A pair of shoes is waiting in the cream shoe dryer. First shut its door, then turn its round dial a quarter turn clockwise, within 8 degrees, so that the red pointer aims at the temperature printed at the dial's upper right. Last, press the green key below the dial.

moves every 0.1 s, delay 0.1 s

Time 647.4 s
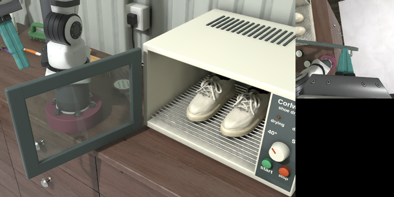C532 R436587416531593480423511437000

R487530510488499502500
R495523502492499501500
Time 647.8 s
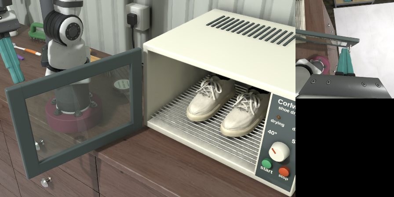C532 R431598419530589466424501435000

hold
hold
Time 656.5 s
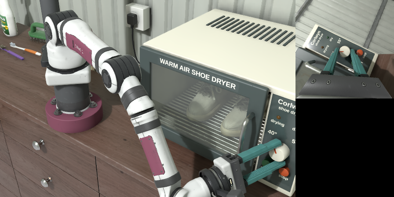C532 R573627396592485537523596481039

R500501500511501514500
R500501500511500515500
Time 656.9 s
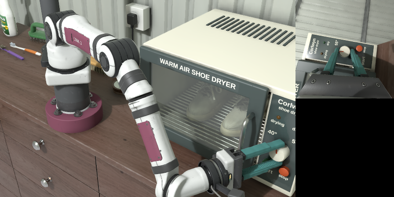C532 R573628396594498535502600499039

R500501500510500514500
R500501500510500515500
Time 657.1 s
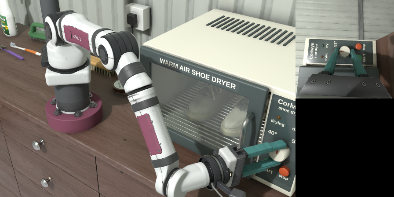C532 R573628396593505536492599508039

R500501500511500515500
R500501500510500515500
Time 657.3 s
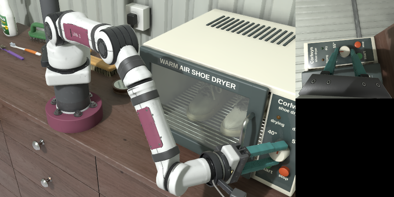C532 R573628396593511536481597517039

R500501500510500514500
R500501500510499514500
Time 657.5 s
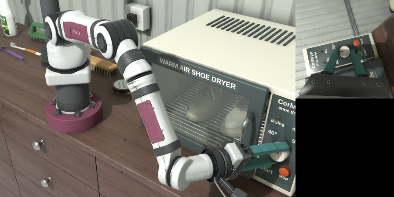C532 R573628396591518537472592525039

R500501500511499515500
R500501500511499515500
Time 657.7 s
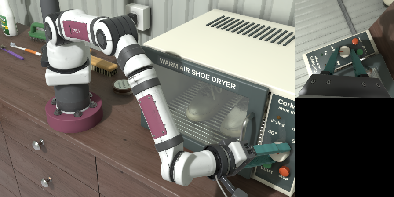C532 R573628396589522539465588531039

R500501500510500515500
R500501500510500514500
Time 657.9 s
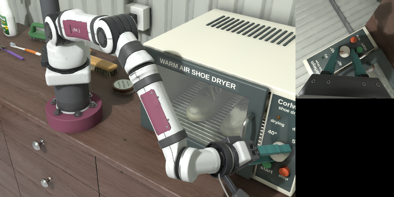C532 R573628396586529542453578541039

R500501500509499512500
R500501500507499510500
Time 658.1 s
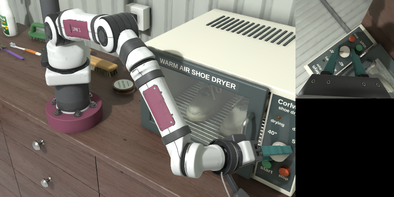C532 R573628396583534544446570547039

R500501500505499507500
R500500500503499505500
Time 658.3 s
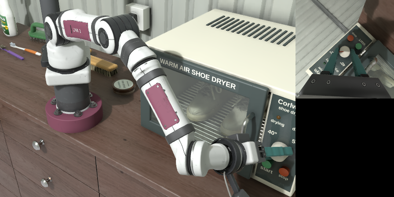C532 R573628396580537546441563551039

hold
hold
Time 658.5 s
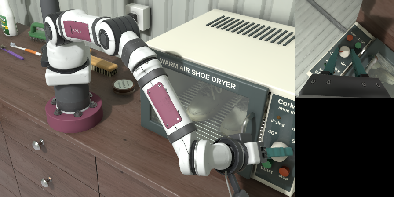C532 R573628396580538547440561551039

hold
R500500500500499501510
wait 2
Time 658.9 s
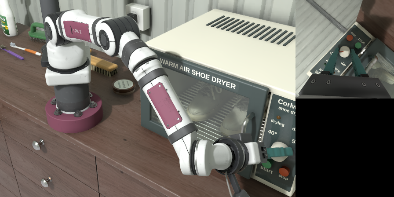C532 R573628396579538547440561551039

hold
hold
hold
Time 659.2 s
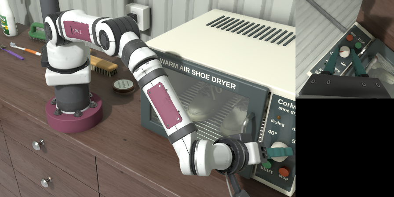C532 R573628396579538547440561551046

hold
hold
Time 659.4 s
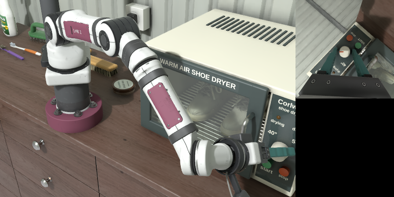C532 R573628396579539548439561551049

R496500496
R489499488
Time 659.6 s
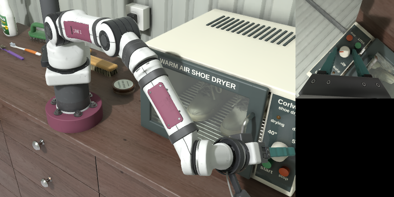C532 R572628396579539548439561551049

R485505486
R485516492501500500500
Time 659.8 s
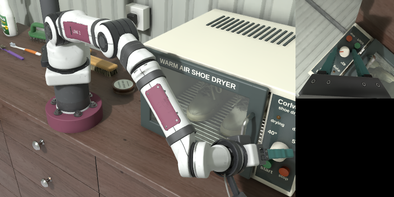C532 R570628394579539548439561551049

R490524502501499499460
R496528510501499499460
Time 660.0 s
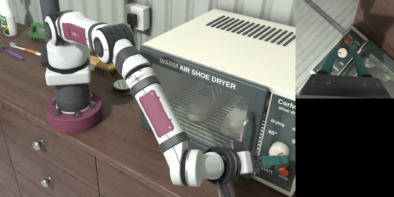C532 R567633392579538548439561551049

R501523513500499500460
R506514513500499500460
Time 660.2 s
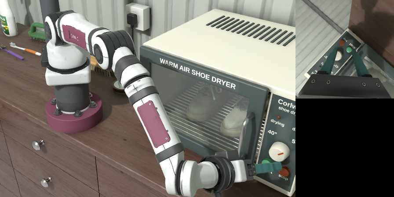C532 R566639395579537549439561551036

R508506511500500500472
R507502509
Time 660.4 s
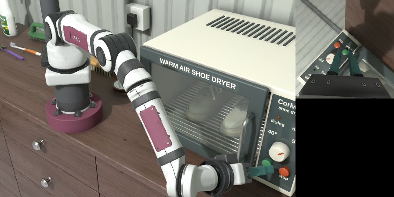C532 R568641397578537550439561551007

R504500506
hold
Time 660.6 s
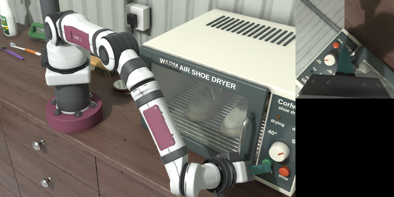C532 R569641399579537549439561551000

hold
R502500502
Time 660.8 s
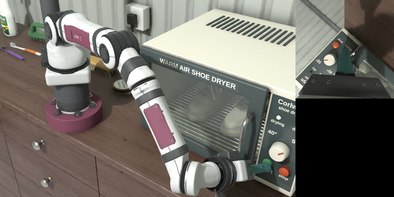C532 R569641399579537549439561551000

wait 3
R495498494
R487496486
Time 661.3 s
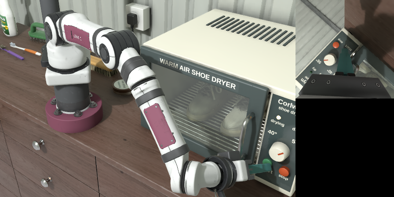C532 R569641399579537549439561551000

R480491477
R477487472500500500540
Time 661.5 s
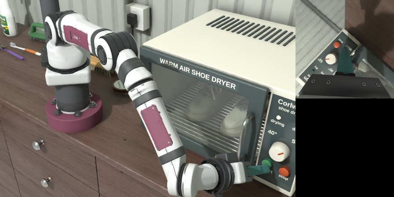C532 R565640395579537549439561551000

R480488475500500500540
R485491482500500500540
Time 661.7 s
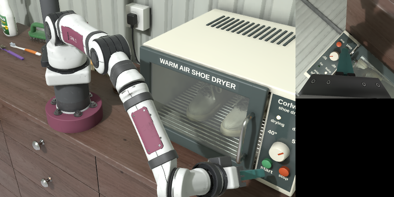C532 R560637388579538549439561551009

R492495491500500500540
R498498497500500500540
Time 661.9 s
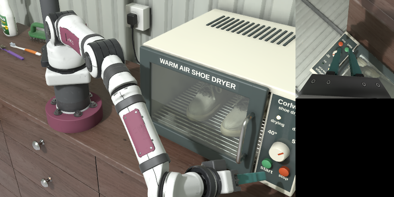C532 R557635385579537549439561551038

R500500500500500500535
hold
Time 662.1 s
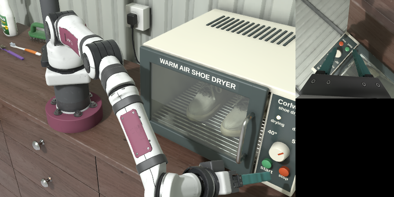C532 R557635385579538549439561551067

hold
hold
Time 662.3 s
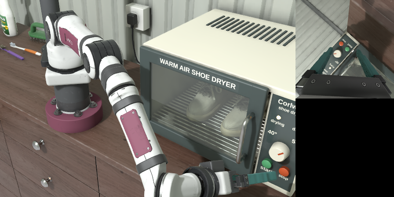C532 R557635385579537549439561551080

hold
hold
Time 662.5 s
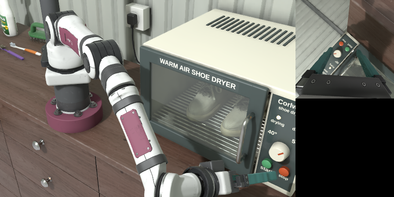C532 R557635385579537549439561551080

hold
hold
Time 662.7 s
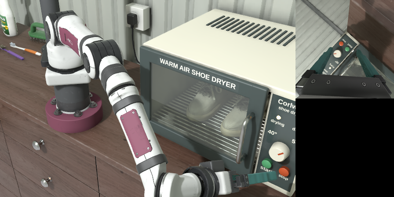C532 R557635385579537549439561551080

hold
hold
